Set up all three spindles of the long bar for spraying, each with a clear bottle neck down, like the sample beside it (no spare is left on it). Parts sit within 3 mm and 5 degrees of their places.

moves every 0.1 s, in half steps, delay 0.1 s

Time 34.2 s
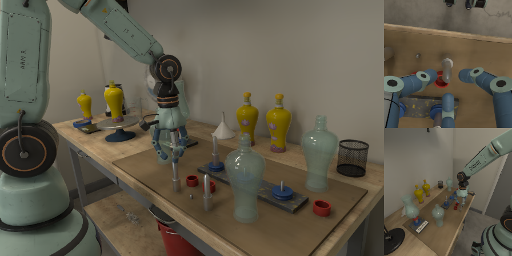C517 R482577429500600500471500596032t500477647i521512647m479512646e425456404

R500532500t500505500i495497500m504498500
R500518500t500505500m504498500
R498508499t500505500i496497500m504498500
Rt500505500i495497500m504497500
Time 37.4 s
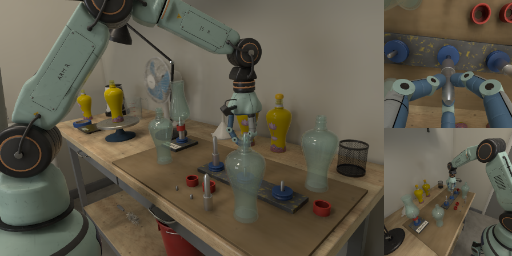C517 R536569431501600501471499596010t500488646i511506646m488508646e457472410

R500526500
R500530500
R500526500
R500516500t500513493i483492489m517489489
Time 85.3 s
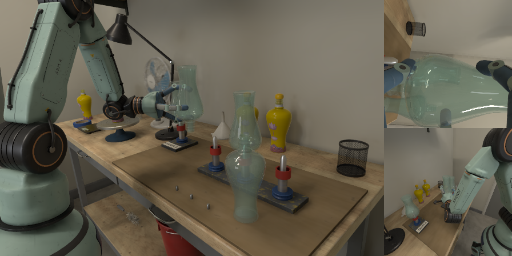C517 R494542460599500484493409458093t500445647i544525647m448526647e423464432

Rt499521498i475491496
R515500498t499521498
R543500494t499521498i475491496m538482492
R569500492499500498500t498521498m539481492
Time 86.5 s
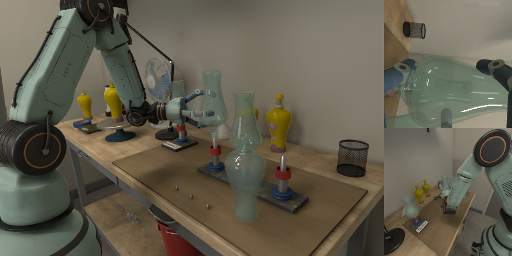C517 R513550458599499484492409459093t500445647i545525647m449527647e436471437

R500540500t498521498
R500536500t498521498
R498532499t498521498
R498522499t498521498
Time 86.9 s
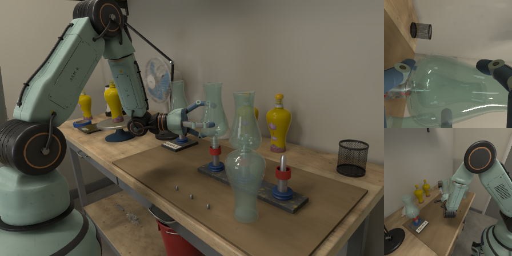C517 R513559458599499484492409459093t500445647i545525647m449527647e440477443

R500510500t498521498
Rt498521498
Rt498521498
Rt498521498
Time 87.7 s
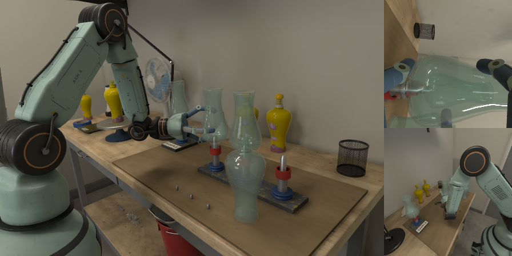C517 R513561458599499484492409459097t500443647i546525647m447527647e440478445

Rt500490500i512508500m493506500
Rt500487499i513509499m490509499
Rt500491499m494506499
Rt500497500i504503499m500502500
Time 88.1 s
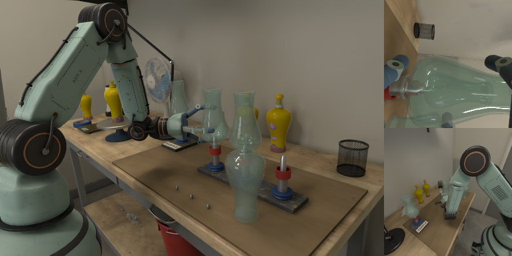C517 R513561458599499484492409459122t500431646i558533647m438535647e440478444

hold
Rm502499500
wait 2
R494500500
R480500502
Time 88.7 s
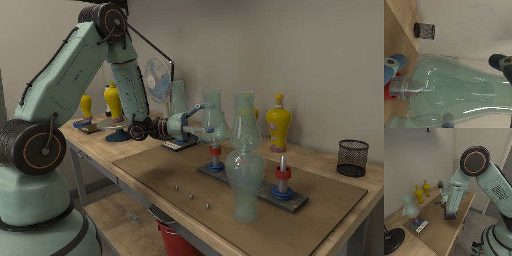C517 R513561458599499484492409459121t500432647i559534647m441534647e440478445

R460500507
R438500511
R426498511
R426500511
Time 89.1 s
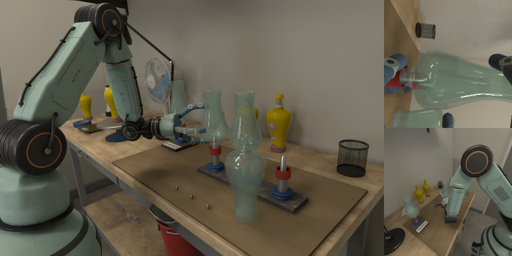C517 R505561459599499484493409459121t500432647i559534647m441534646e436478447

R439500509
R463500506
R482500503
hold
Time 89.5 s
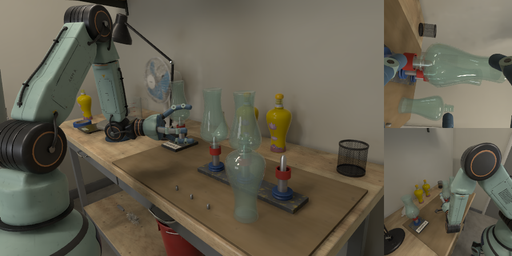C517 R491561461599499485493409459121t500432647i559534647m441534646e428477450

hold
hold
R504478507t500502501i497498501m504498501
R511454514t500506500i492495501m509495501
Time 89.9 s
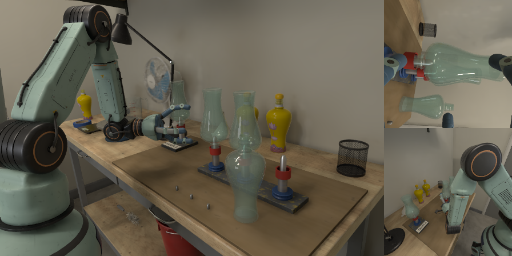C517 R491561461599499484493409459121t500432647i559534647m441534646e428477450

R522430517500498500500t500502500i497498500m503498500
R531414516t500505500i494496500m506497500
R536404511501494498500t500497499i504503499m496503499
R541402508502490499500
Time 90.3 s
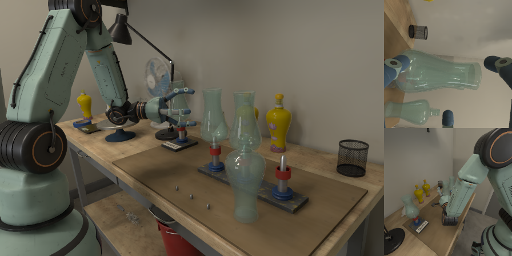C517 R497542465599499486493409459108t500436647i553530647m447531647e425465434

R544404501502486499500
R546406493502480501500t500499500
R549406483502476501500
R549412475502476499500i501500500m499500500
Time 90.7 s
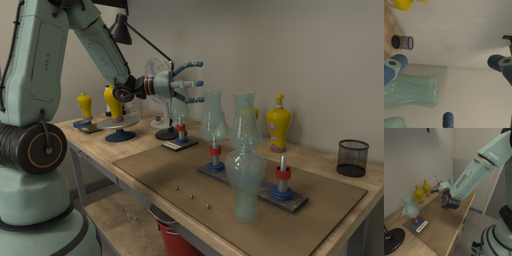C517 R508521464600499500499410456117t500433646i557533646m443533646e420456412

R552416466504476499500
R554422458504474501500
R555430443502474501500
R552440432502474501500
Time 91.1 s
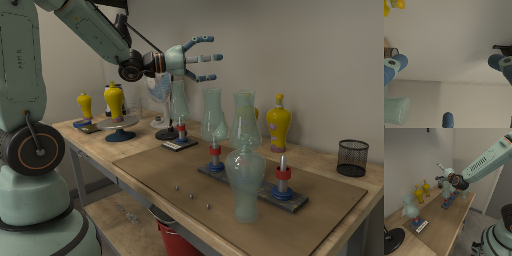C517 R520503455598499518507411455118t500433646i558533646m442533646e408452394

R546458424504476501500
R542472416504478501500
R536488415502478501500
R528500412502478501500
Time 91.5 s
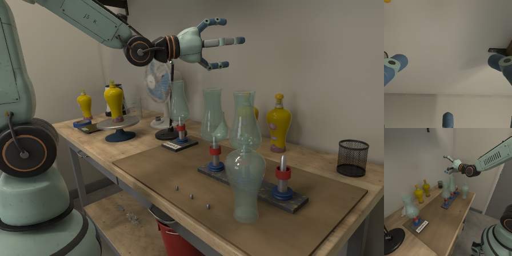C517 R529496438594498535515412455118t500433646i558533646m442533646e399452394

R523514409501478502500
R516528405501478502500
R510540403501476502500
R503550405503476503500
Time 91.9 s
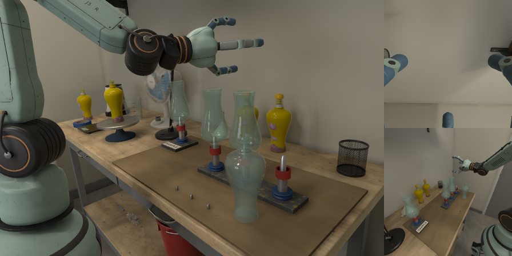C517 R532501418586499551524413458118t500433646i558533646m442533646e407453399

R496558409503476503500
R490562414502478501500
R485566418502482501500
R480570427502486501500
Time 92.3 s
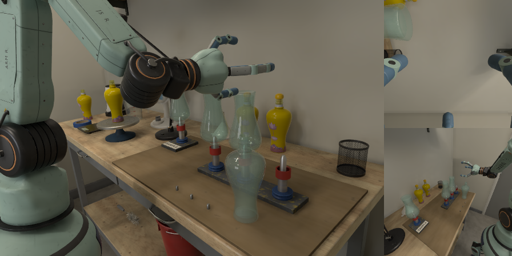C517 R529515398577500564533414461118t500433646i558533646m442533646e427455391

R476576432500492500500
R473580436500496500500
R470580441
R466584446
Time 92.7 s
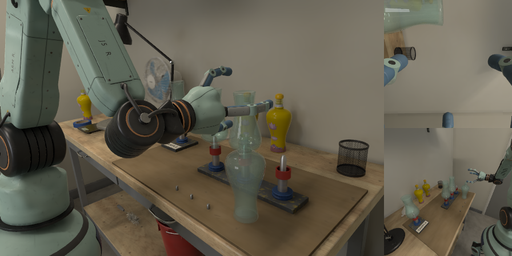C517 R523532384574500567534414461118t500433646i558533646m442533646e441461377

R464586454
R462590459
R462592468
R463596478
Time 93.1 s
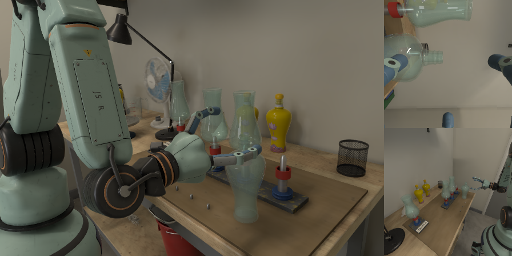C517 R516549376574499567534414461118t500433646i558533646m442533646e449468365

R469592493500498500500
R481588509
R498568527
R518542537
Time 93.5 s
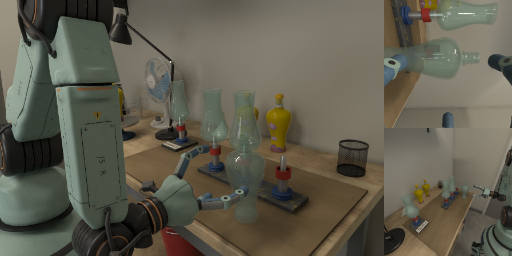C517 R510568375574499567534414461118t500433646i558533646m442533646e459482351

R524518532
R512506516
hold
hold
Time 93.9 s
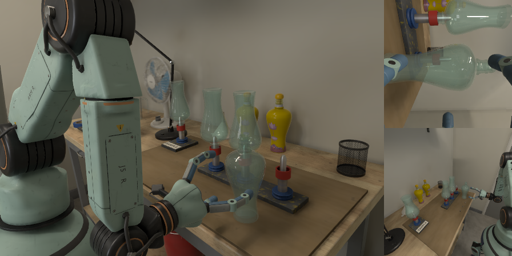C517 R514572380574499567534414461118t500433646i558533646m442533646e466487353

hold
R518498516
R536496532498502501500
R546498541
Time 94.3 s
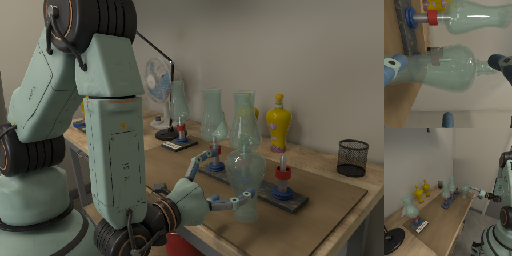C517 R518572384574500567535414462118t500433646i558533646m442533646e467486357

R544500540t500506500i495497500m505497500
R538500532500500500500
R529498523m505497500
R516500515t500500501i495498500m504497500
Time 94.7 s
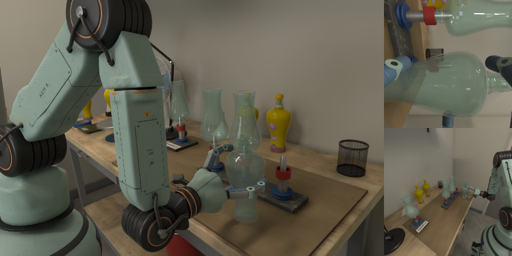C517 R526572391574500567535414462108t500438646i554531646m447531646e471486364

R508500507t500504501i492495501m508495501
Rt500515500i479488499m521488499
Rt500526498i468481495m532482495
R500500500t500521499i473484496m527485496
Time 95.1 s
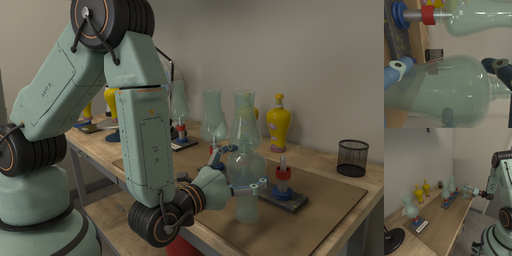C517 R527572392574500567535414462097t500443647i548528647m452527647e471486365

Rt500523498i468482493m533482493
Rt500522497i467481492m535481492
Rt500522497
Ri466483492
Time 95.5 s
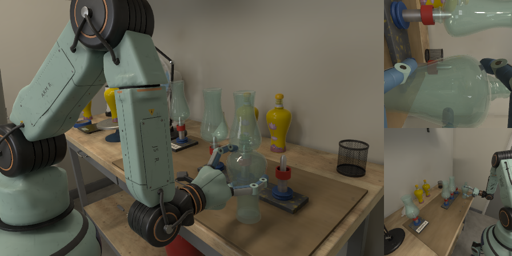C517 R527571392574500567535414462094t500446647i548527647m452528647e471486365

Rm535479491
Ri465484492
R499498502
R502478501495498496500
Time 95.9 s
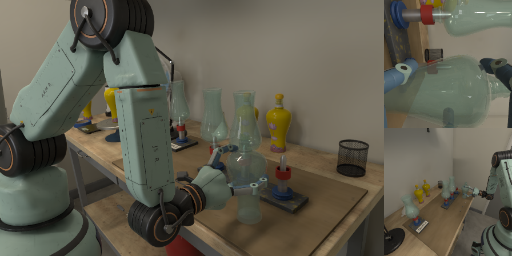C517 R527571392574500567535414462093t500447647i547526647m452528647e471486366

R502454499487498488500t500519498i465487492m534481492
R507446496471496470500i467491493m536484493
R511452497455494455500
R514464494447492448500
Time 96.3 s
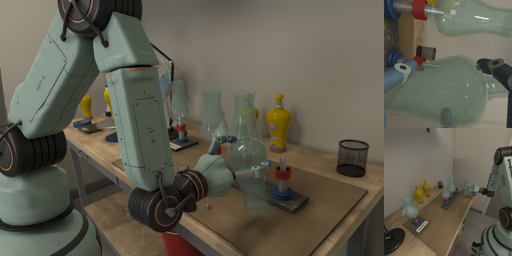C517 R529561392572500569517403482092t500446647i545524647m450526647e465479368

R514472494447492447500t500521498i467492493m537485492
R515474492448492445500
R515476492448492445500
R515476492448492443500
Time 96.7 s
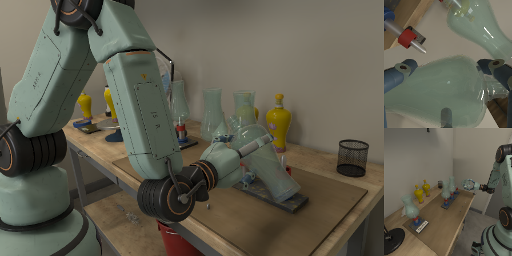C517 R532556390568500574476405522092t500446647i545524647m450526647e463476369

R515476492450492443500t500519498i466492493m537486493
R515478492450492443500
R516478490453492442500
R517478491453492440500
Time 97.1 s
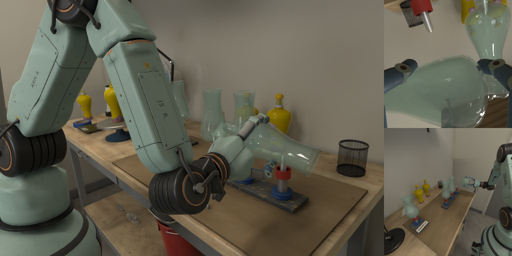C517 R535551388563500578440437549092t500446647i545525647m450527647e462476368

R517480491451494439500m537485492
R517480491453494440500
R517480491456492439500t500517498i465493492
R517482491456492437500
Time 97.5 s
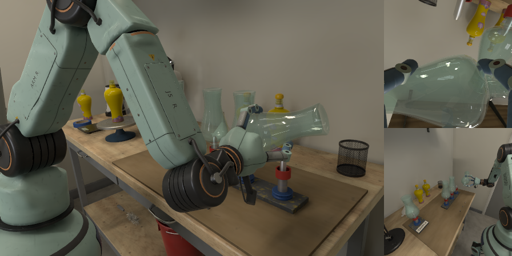C517 R539547387559500581419490558092t500447647i546525647m451527647e462476368

R517482491456492437500
R517482493458492437500
R518484495458492437500
R520486498461492436500t499515499i464492492
